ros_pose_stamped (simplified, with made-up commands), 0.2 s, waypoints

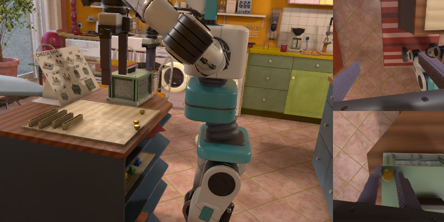R 394 -496 1031, 0 0 -100, 31 95 0, 31. L 310 370 1170, 0 0 -100, 0 -100 0, 128. Base. Camera 38 1182 1356, 14 -94 -32, -98 -16 5
right_pose: {position: {x: 0.3938, y: -0.4963, z: 1.0312}, orientation: {x: 0.156, y: 0.988, z: 0.000, w: 0.001}}
right_gripper: {position: 0.0314}
left_pose: {position: {x: 0.3103, y: 0.3696, z: 1.1702}, orientation: {x: 1.000, y: 0.001, z: 0.000, w: 0.000}}
left_gripper: {position: 0.1280}
base: {forward: 0.0000, left: 0.0000, turn_left: 0.000}

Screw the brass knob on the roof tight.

right_pose: {position: {x: 0.3938, y: -0.4962, z: 1.0312}, orientation: {x: 0.072, y: 0.997, z: 0.000, w: 0.001}}
right_gripper: {position: 0.0284}
left_pose: {position: {x: 0.3103, y: 0.3695, z: 1.1703}, orientation: {x: 1.000, y: 0.001, z: 0.000, w: 0.000}}
